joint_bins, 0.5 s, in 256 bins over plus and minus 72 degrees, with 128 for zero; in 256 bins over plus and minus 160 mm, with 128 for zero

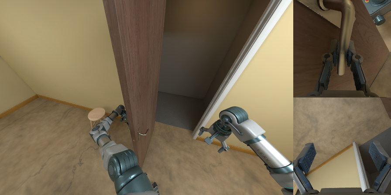R joints 107 2 -81 77 -76 103 -102, 446 85 1276, 0 0 -100, 0 100 0, 96. L joints -34 61 34 67 120 -106 18, 217 571 976, 12 -83 -54, -75 28 -60, 14. Torso joints 486. Base. Head 56 41. Camera 35 77 1799, 43 62 -65, 83 -56 0

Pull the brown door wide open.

128 128 128 127 128 128 128 255 118 120 150 146 118 138 120 0 127 128 128 128 128 128
